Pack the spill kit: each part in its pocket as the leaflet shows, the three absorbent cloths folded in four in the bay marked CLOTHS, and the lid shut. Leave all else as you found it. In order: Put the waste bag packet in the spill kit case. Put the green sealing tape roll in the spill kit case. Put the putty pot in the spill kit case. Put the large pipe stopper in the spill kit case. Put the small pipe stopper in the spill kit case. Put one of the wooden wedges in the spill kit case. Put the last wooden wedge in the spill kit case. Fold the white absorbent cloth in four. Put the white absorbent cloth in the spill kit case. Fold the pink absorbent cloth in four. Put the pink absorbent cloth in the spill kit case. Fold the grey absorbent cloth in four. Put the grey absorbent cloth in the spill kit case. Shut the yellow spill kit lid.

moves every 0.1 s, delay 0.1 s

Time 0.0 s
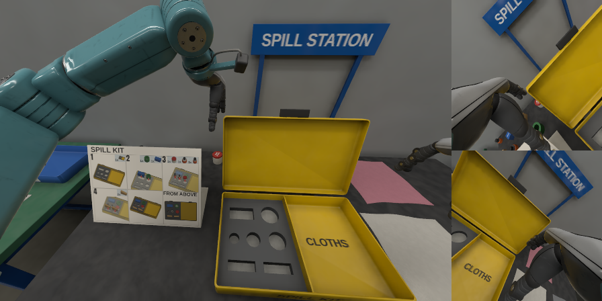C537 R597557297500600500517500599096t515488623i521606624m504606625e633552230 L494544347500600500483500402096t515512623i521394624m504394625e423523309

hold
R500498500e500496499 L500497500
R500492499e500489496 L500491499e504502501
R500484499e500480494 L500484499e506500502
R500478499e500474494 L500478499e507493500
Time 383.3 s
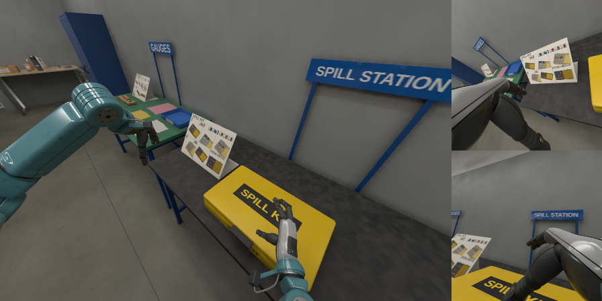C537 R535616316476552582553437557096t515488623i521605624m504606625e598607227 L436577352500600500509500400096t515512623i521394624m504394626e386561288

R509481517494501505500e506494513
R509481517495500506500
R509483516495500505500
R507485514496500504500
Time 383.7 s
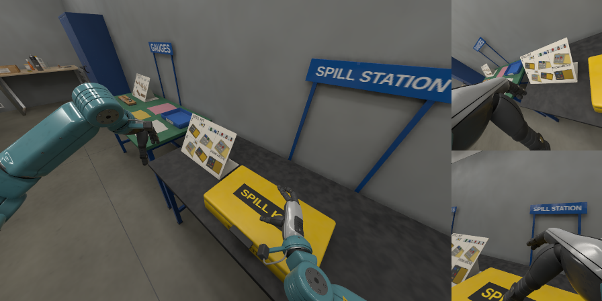C537 R539608323471557577558446561096t515488623i521605624m504606625e600605233 L436577352500600500509500400096t515512623i521394624m504394626e386561288

R505488511497500503500
R504493507498500502500
R503496503499500501500
R501498501
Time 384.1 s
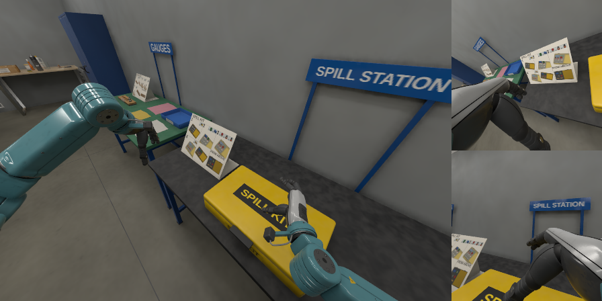C537 R541604327469559574560451564096t515488623i521605624m504606625e601603237 L436577352500600500509500400096t515512623i521394624m504394626e386561288

hold
hold
hold
hold
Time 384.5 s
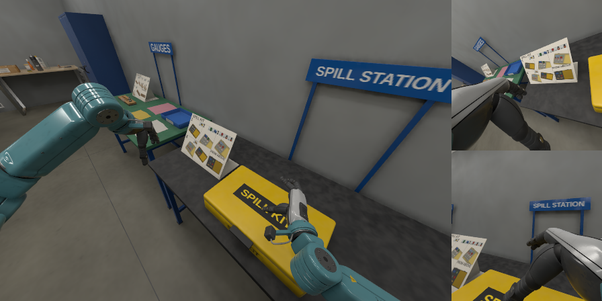C537 R541604328469559574560451564096t515488623i521605624m504606625e602603237 L436577352500600500509500400096t515512623i521394624m504394626e386561288

hold
hold
hold
hold
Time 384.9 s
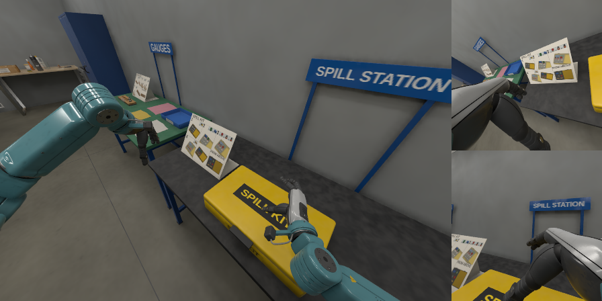C537 R541604327469559574560451564096t515488623i521605624m504606625e601603237 L436577352500600500509500400096t515512623i521394624m504394626e386561288

hold
hold
hold
hold
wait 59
done
